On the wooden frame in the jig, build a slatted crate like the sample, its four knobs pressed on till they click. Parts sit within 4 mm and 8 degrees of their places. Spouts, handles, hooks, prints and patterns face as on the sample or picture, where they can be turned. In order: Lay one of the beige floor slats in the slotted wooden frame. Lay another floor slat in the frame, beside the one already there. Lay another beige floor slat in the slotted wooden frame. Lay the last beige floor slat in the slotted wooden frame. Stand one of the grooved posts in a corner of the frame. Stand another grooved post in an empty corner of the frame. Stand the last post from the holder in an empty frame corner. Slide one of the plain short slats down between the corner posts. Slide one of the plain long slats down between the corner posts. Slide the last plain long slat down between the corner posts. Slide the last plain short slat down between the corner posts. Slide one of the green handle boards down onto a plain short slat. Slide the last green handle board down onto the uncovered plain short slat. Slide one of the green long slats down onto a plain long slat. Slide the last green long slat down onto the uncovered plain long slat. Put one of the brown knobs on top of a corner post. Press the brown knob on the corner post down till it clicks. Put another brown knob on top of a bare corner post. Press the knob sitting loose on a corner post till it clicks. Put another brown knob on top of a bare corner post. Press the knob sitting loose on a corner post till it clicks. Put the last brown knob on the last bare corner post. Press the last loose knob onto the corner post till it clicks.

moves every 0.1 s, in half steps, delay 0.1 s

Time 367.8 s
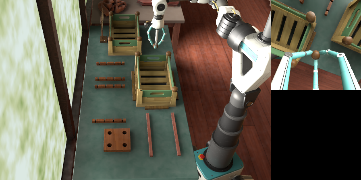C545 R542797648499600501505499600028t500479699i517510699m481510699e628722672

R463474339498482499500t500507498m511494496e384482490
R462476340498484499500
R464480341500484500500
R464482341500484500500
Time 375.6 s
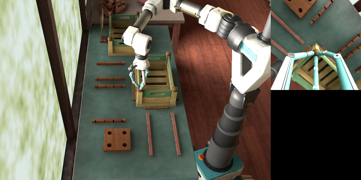C545 R518795553499600500469500595008t500487699i508504699m492505699e550707635

R504512501t500505500i496498500
R504516501t500505500i495498500m505498500
R504520501t500505500m505498500e501502504
R504526501t500502499i498499499m502499499
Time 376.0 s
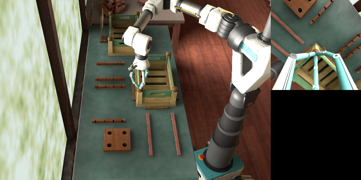C545 R518795553499600500469500595003t500492700i507504700m493504700e550707635

R503528503t500511496i485492494m514491494
R503532503t500521490i473484486m526484486
R503534505t500528487i464479480m536479481
Rm533481482
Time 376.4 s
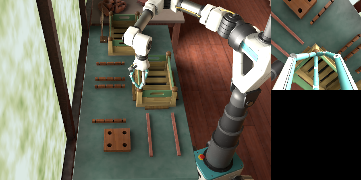C545 R518795553499600499469500595000t500495698i505504698m495503698e550707635

Ri468480483
hold
R505532506t500496502i502500502m498501502
Rt500499502i500499502m500499502
hold
Rt500493502i504502501m495503502
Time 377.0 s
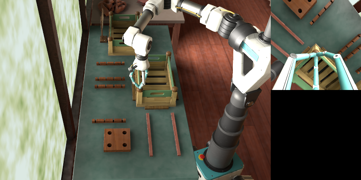C545 R518796553498600499469500595000t500496698i506504699m496503698e550707635

R505522504t500485502i509505501m488506502
R504504499500500500500t500477502i516508501m481510502
R503490497t500468503i523512501m473515503
R505478497t500466503i515508500m477514502
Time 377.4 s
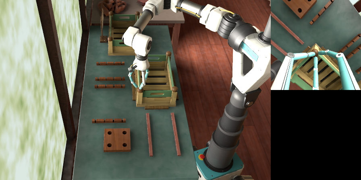C545 R518795553499600499469501595035t500478698i521512699m479512699e550707635

R507466498t500480501i505503500m494504500
R508450500500498500500t500503500m503499500
R518440518500486500500t500511500i497499500m506497500
R532432541502472501500t500511500
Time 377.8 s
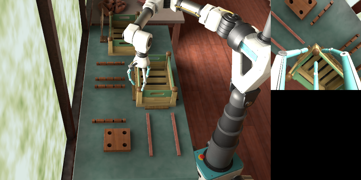C545 R518789554499600499467501595051t500466699i526515699m473516699e551705637

R550428569502454501500
R565428588502442501500
R573438599501434498500
R572448601502432499500
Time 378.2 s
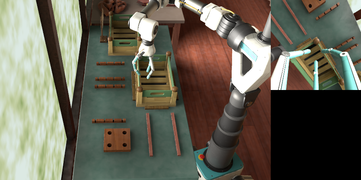C545 R526779565498600499445500583046t500471699i526515699m474515699e560705645

R565464590502438499500
R556482577502448499500
R542500554502462499500
R528512533501476498500
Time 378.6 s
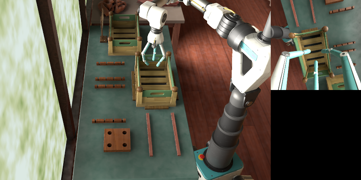C545 R536774580499600499420500560046t500471699i525515699m474515699e576708658

R514514515501488498500
hold
hold
hold
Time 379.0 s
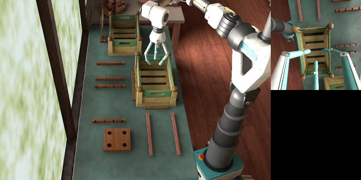C545 R539776583500600499415500553046t500471699i525515699m474515699e581710661

hold
hold
hold
hold
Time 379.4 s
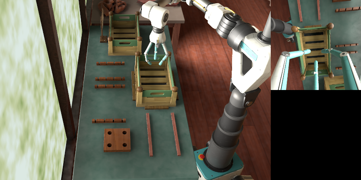C545 R539776583500600499415500553046t500471699i525515699m474515699e581710661

hold
hold
hold
hold
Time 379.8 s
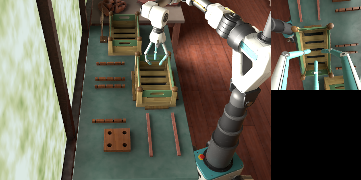C545 R539776583500600499415500553046t500471699i525515699m474515699e581710661

done
